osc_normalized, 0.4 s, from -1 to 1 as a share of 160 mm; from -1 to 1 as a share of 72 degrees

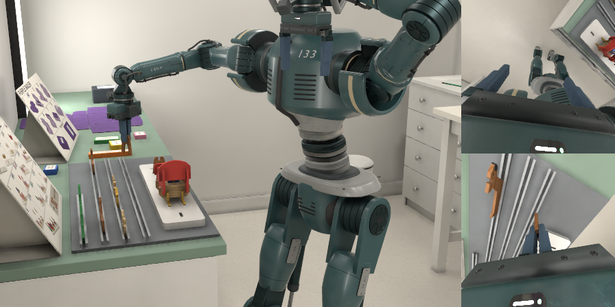R 248 -643 115, 0 0 -100, -97 -24 0, 6. L 236 166 431, 0 0 -100, 0 -100 0, 110. Base. Camera 1205 1122 620, -60 -75 -27, -78 62 -1

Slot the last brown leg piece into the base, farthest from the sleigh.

[-0.202, 0.514, -0.039, -0.001, -0.003, 0.525, 1.00, 0.000, 0.000, 0.000, 0.000, 0.000, 0.000, -1.00, 0.000, 0.000, 0.000]
